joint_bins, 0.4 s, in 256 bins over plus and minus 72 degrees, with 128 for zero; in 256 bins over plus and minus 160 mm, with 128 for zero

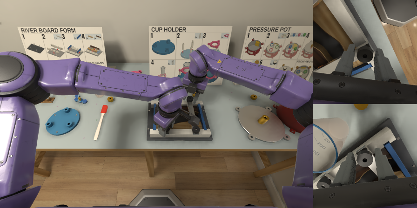R joints 100 39 82 92 63 107 45, 538 -160 70, 0 0 -100, -45 -89 1, 39. L joints 113 13 74 107 84 89 -70, 378 -39 70, 0 0 -100, -75 66 0, 39. Torso joints 687. Base. Head 0 52. Camera 126 0 546, 62 0 -78, 0 -100 0

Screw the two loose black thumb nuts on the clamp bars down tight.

134 127 121 128 135 122 50 106 126 129 130 128 125 130 208 107 128 128 128 128 128 128
